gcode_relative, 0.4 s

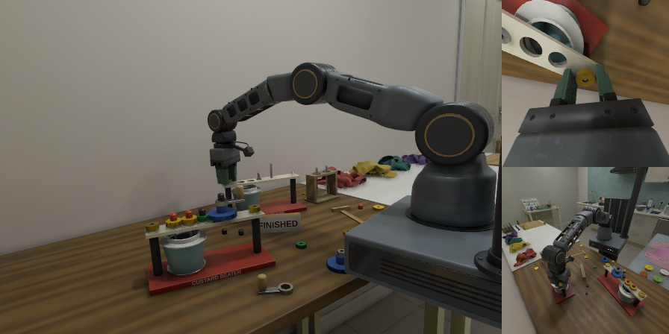R 681 50 133, 0 0 -100, -27 96 0, 34. Base. Camera -107 691 365, 71 -68 -19, -70 -71 -6

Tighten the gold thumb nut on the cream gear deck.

G91 G1 X-0.2 Y-0.3 Z-0.3 A0.0 B0.0 C39.4 S34.1
